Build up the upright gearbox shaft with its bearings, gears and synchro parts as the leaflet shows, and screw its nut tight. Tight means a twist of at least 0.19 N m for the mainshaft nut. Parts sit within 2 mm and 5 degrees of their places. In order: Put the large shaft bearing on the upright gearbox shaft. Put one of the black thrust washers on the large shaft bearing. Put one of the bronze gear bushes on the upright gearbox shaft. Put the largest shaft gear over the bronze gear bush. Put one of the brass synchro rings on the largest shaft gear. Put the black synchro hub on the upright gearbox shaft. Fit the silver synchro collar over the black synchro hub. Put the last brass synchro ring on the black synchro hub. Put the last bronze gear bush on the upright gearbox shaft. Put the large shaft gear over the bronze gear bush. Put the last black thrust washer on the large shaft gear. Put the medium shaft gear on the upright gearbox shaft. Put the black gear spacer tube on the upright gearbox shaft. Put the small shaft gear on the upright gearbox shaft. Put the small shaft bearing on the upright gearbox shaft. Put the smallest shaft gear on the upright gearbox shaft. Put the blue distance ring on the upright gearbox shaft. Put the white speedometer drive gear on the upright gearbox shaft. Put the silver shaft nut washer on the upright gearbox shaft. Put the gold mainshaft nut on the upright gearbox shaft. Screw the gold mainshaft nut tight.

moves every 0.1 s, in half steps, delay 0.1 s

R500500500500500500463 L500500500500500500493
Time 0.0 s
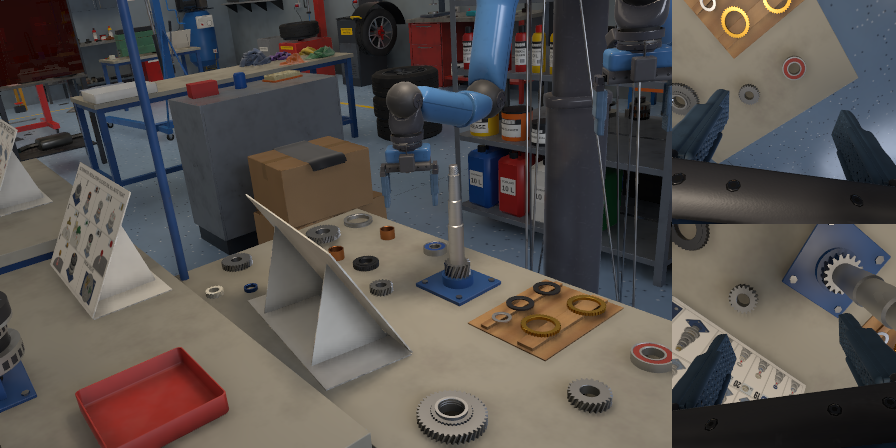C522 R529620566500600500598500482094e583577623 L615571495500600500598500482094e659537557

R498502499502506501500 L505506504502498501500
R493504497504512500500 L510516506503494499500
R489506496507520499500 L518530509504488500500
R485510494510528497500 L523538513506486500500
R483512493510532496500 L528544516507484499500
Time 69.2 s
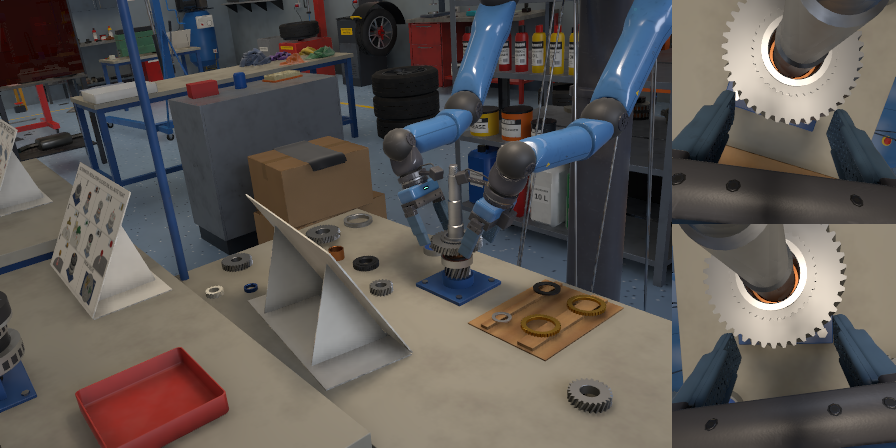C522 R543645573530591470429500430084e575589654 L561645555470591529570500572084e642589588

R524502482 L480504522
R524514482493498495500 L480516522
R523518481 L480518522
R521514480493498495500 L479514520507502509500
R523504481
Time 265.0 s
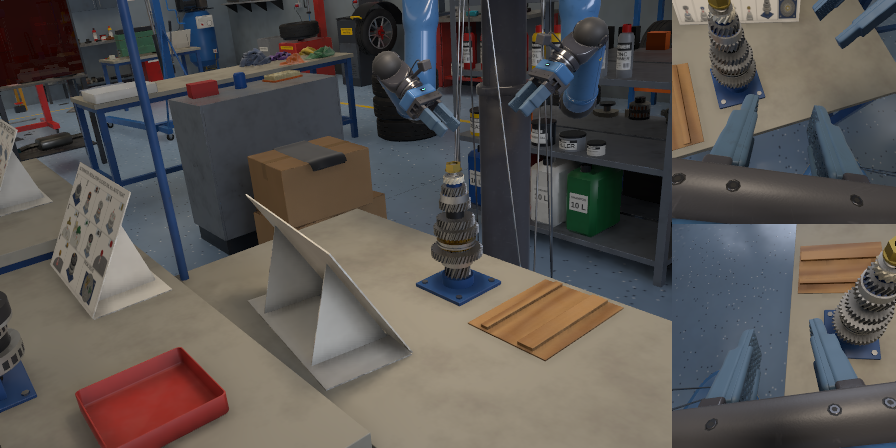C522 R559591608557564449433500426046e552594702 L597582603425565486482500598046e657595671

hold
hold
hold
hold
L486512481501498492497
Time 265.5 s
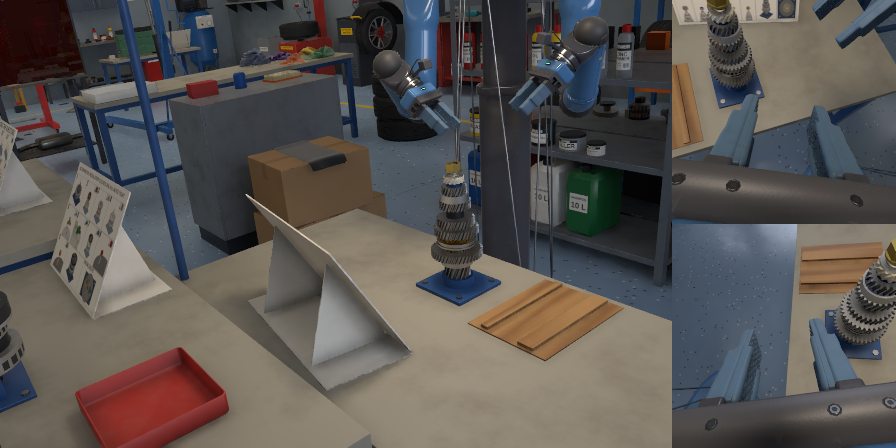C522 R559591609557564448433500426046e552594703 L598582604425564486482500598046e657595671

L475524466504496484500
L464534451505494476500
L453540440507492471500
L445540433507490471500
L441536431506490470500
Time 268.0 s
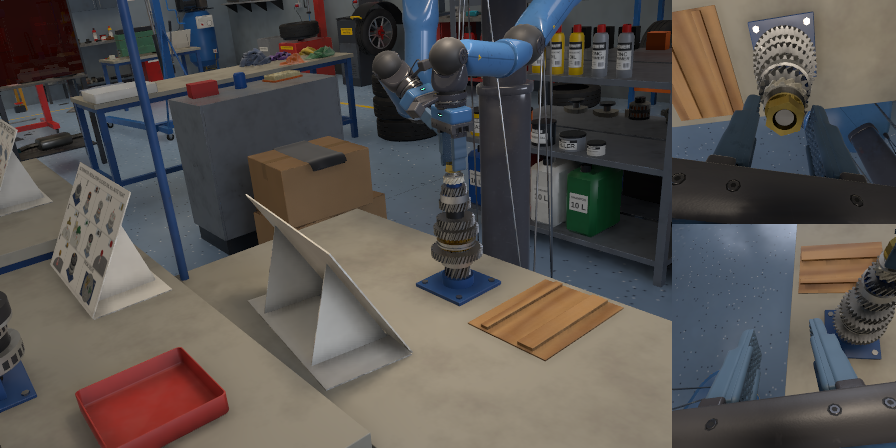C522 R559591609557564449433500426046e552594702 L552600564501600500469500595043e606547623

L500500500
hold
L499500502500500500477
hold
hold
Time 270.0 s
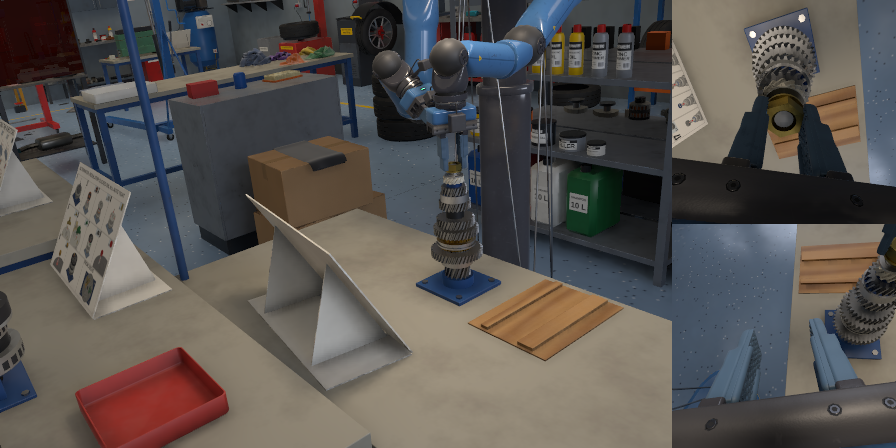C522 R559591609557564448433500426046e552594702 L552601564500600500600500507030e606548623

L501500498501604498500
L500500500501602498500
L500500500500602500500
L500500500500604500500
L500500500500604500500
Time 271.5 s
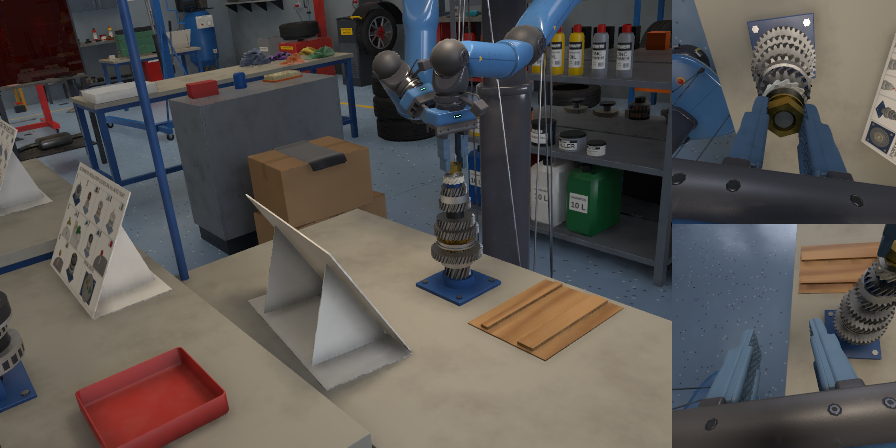C522 R559591609557564449433500426046e552594702 L552601564500600500403500477030e606548623

L500498500500560500500
hold
hold
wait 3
L501498503
hold
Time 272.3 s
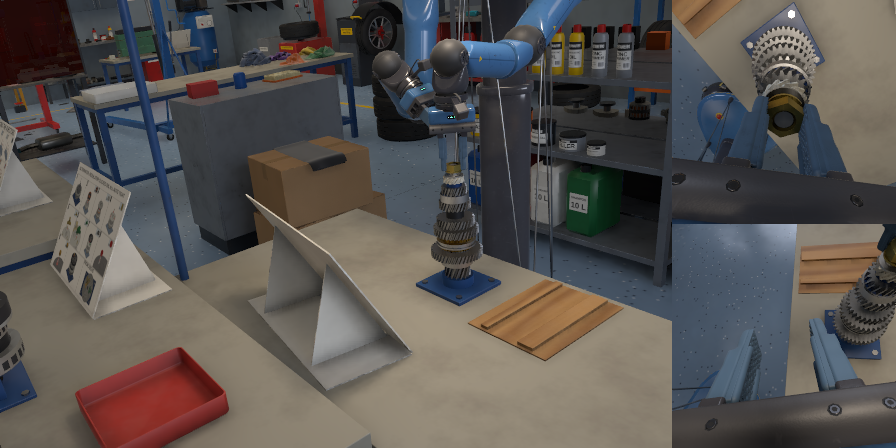C522 R559591609557564449433500426046e552594702 L552601564500600500401500513030e606548623

hold
hold
L501498503500500500512
hold
hold
hold
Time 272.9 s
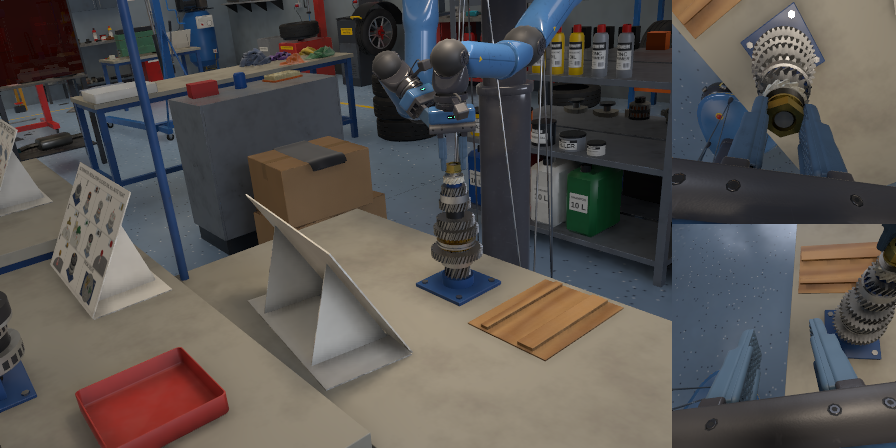C522 R559591609557564449433500426046e552594702 L552601564500600500401500513037e606548623

L500498500500492500500
L500498500500456500500
L500500500500416500500
L500502500500398500500
L500500500500396500500
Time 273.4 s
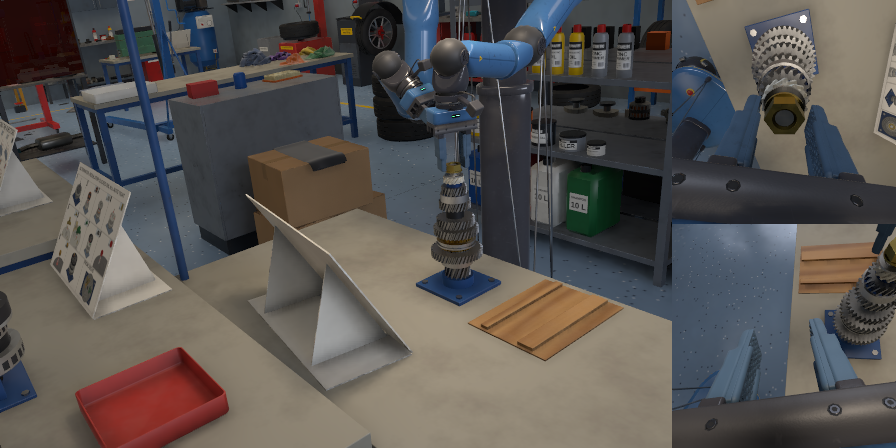C522 R559591609557564449433500426046e552594702 L552601564500600500405500469042e606548623

L502498501500396500500
L502498501500396500500
L500500500501396498500
L500500500501396498500
L500498500500396500500
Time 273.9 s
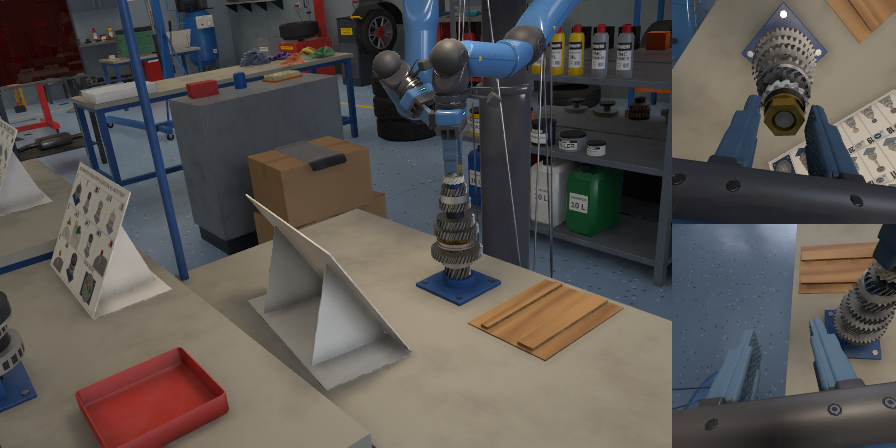C522 R559591609557564449433500426046e552594702 L552601564500600500475500403042e606548623

L499500502500394500500
L500500500500394500500
L500498500500396500500
L502498501500396500500
L502500501498396499500
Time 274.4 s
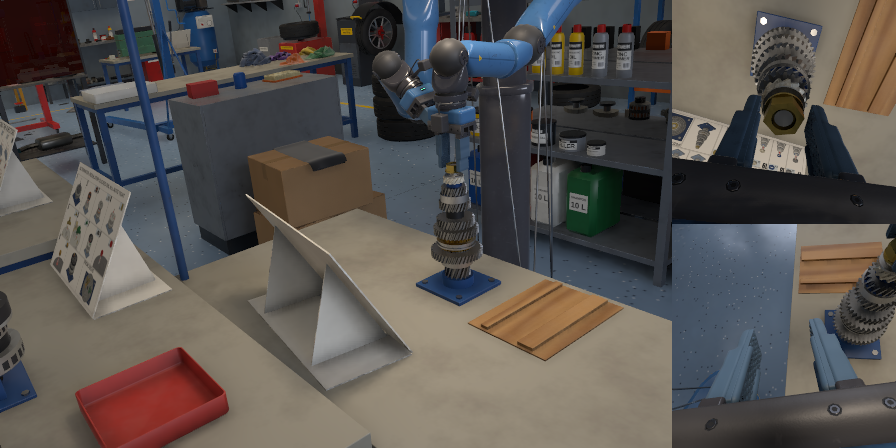C522 R559591609557564449433500426046e552594702 L552601564500600500568500427042e606548623

L500500500500396500500
L499498502500396500500
L500498500500396500500
L500500500500396500500
L500500500500396500500
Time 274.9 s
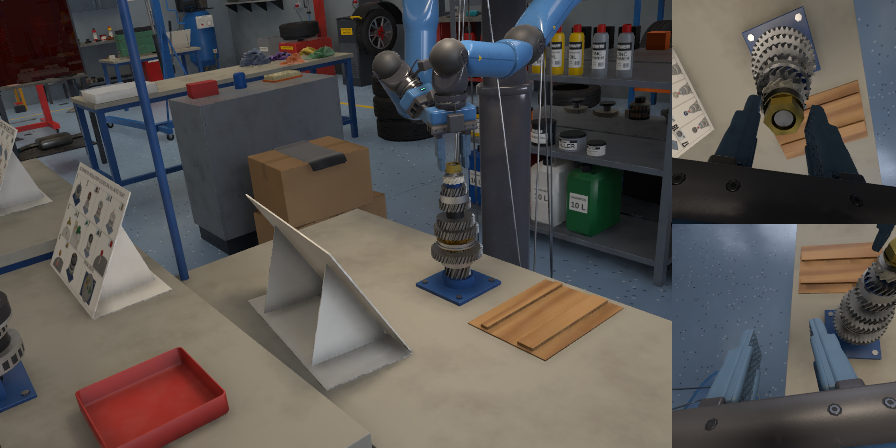C522 R559591609557564449433500426046e552594702 L552601564500600500598500519042e606548623

L500500500498396499500
L500500500498396499500
L499500502499394502500
L501498503499394502500
L502498501500396500500
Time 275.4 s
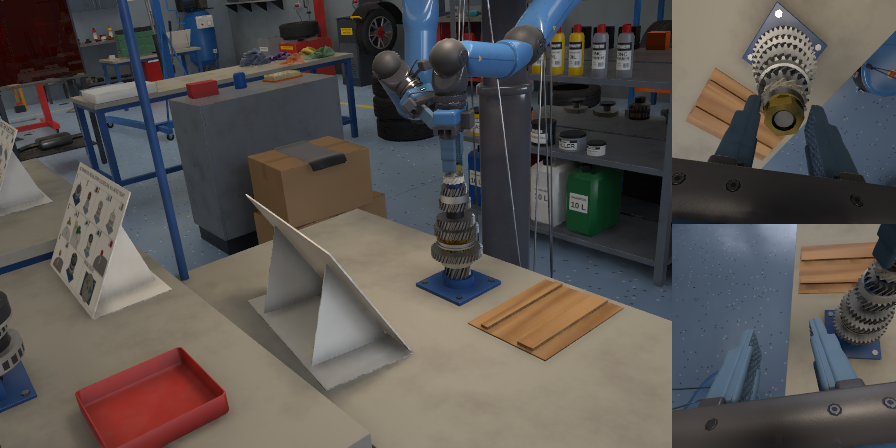C522 R559591609557564449433500426046e552594702 L552601564500600500536500593042e606548623

L500500500500396500500
L500500500500404500500
L500500500500440500500
L500498500
hold
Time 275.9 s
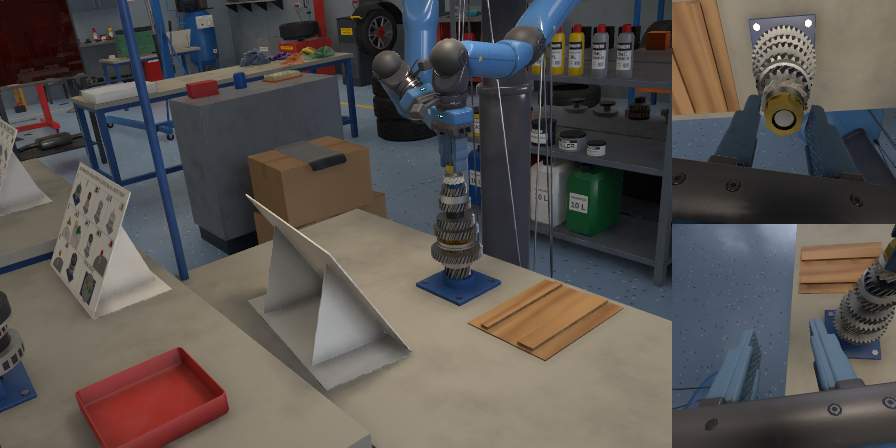C522 R559591609557564449433500426046e552594702 L552601564500600500461500592042e606548623

hold
hold
hold
L500500500500500500479
hold
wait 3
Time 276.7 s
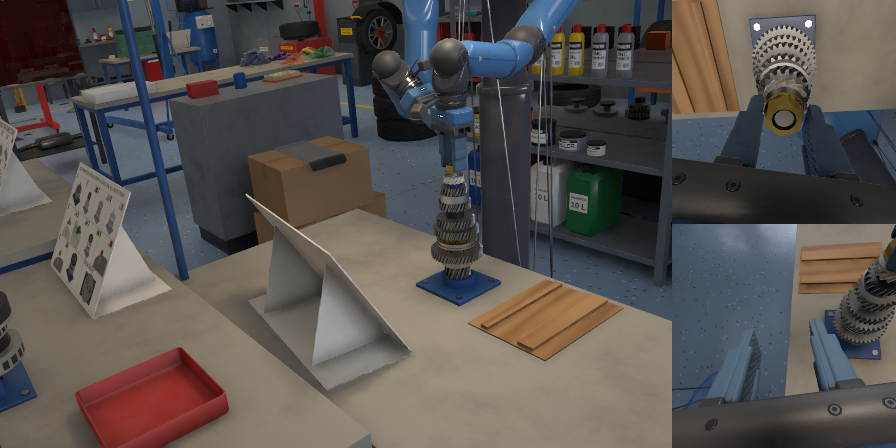C522 R559591609557564449433500426046e552594702 L552601564500600500462500592030e606548623

hold
L500498500500524500500
L500498500500566500500
L500498500500596500500
L500498500500604500500
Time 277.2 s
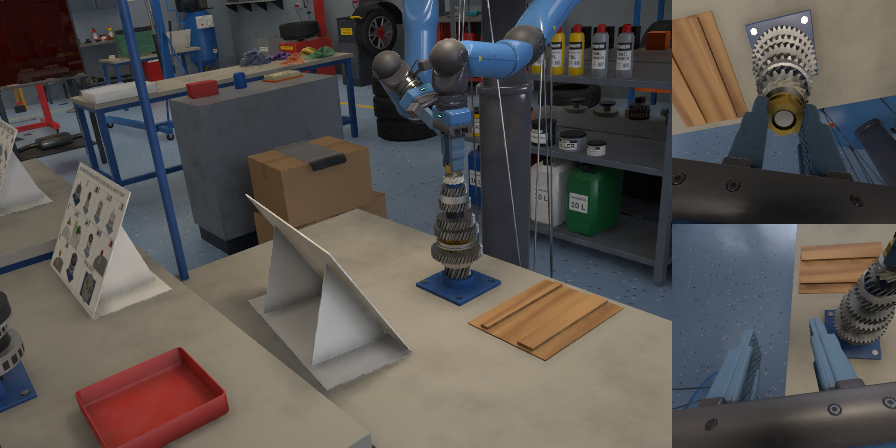C522 R559591609557564449433500426046e552594702 L552601564500600500485500599030e606548623

L500498500500604500500
L500498500500604500500
L500498500500604500500
L502498501500604500500
L502498501500606500500
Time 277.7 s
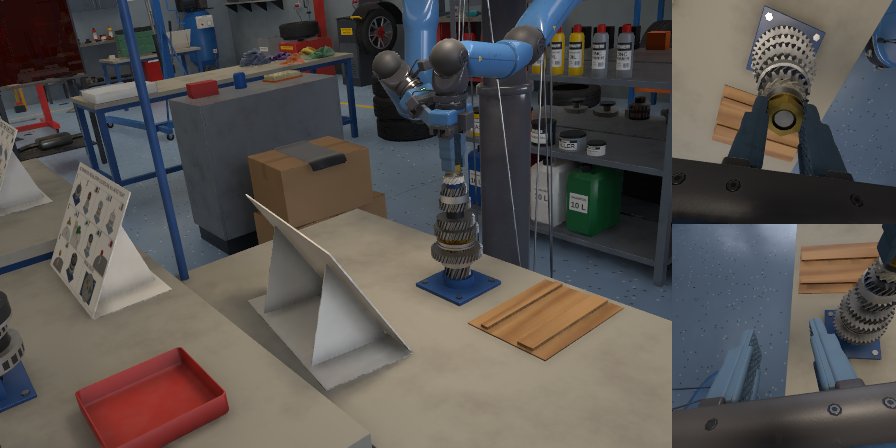C522 R559591609557564449433500426046e552594702 L552601564500600500575500566030e606548623

L502498501500604500500
L500498500500604500500
L500498500500604500500
L500498500500606500500
L502498501500606500500
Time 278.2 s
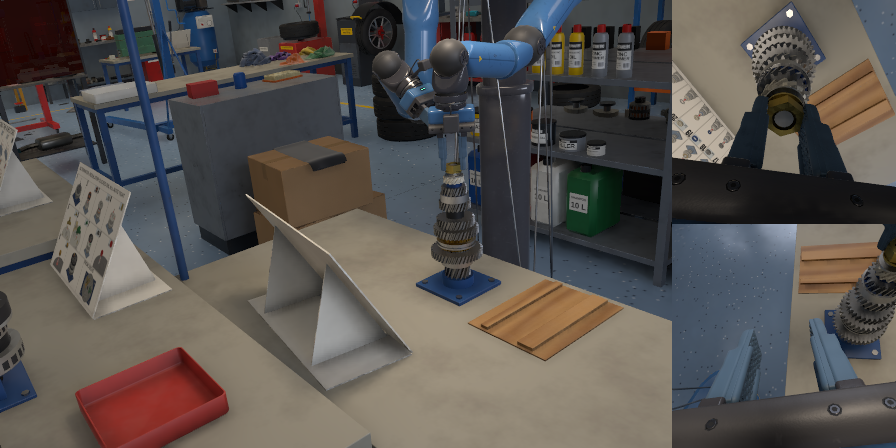C522 R559591609557564449433500426046e552594702 L552601564500600500596500472030e606548623

L502498501500604500500
L502498501501604498500
L502498501500604500500
L502500501500606500500
L502498501500606500500
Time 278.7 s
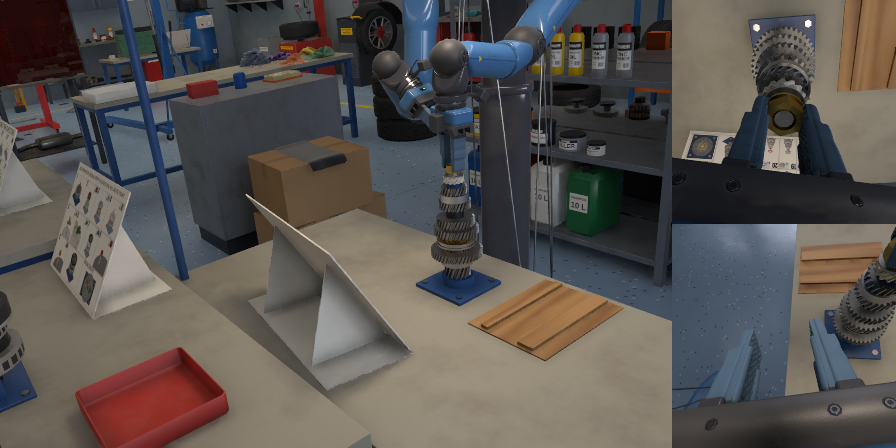C522 R559591609557564449433500426046e552594702 L552601564500600500528500404030e606548623

L502498501500604500500
L502500501500604500500
L502500501500604500500
L502500501500604500500
L502500501500606500500
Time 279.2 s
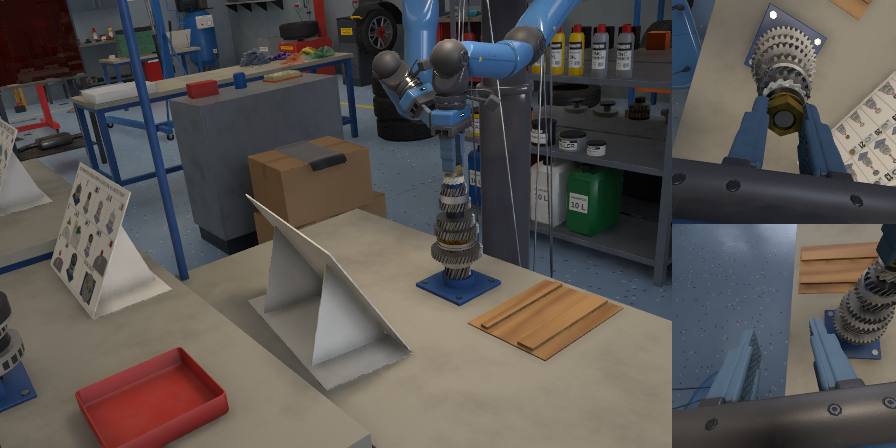C522 R559591609557564449433500426046e552594702 L552601564500600500442500419030e606548623

L502500501500606500500
L502500501500604500500
L502498501500580500500
L500498500500538500500
hold
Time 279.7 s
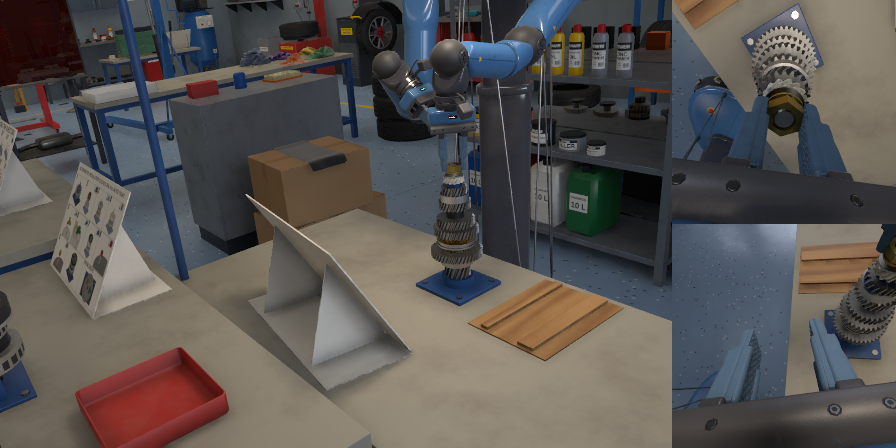C522 R559591609557564449433500426046e552594702 L552601564500600500400500509030e606548623

hold
hold
L502498501500500500512
hold
hold
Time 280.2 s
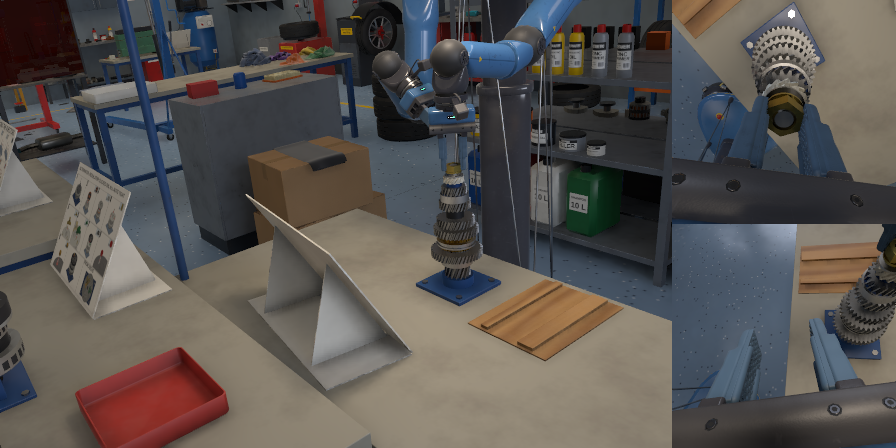C522 R559591609557564449433500426046e552594702 L552601564500600500401500513030e606548623

hold
hold
hold
L498500499500476500500
L500500500500434500500
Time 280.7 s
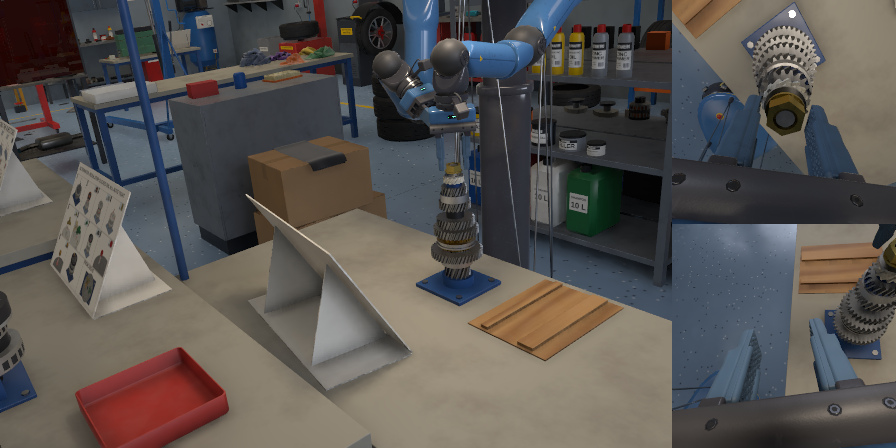C522 R559591609557564449433500426046e552594702 L552601564500600500401500510042e606548623

L499500502500404500500
L499500502500396500500
L500498500500396500500
L502498501500396500500
L502500501500396500500
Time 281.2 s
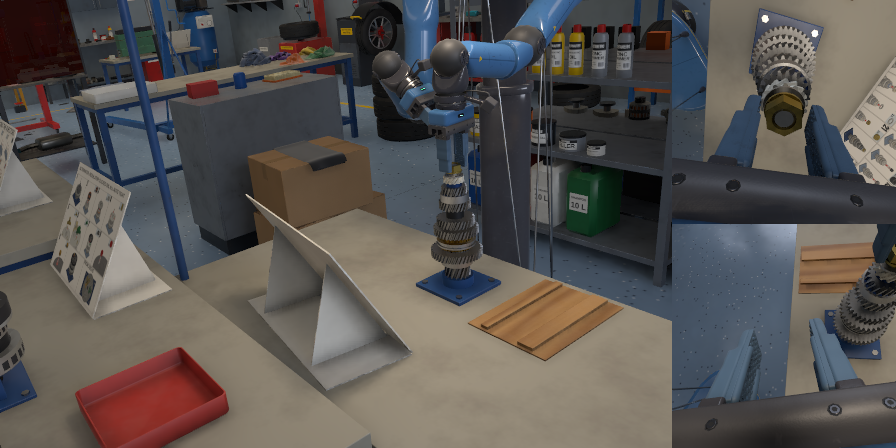C522 R559591609557564449433500426046e552594702 L552601564500600500431500428042e606548623

L500500500501396498500
L500500500501396498500
L500500500500394500500
L499500502500394500500
L500498500500396500500
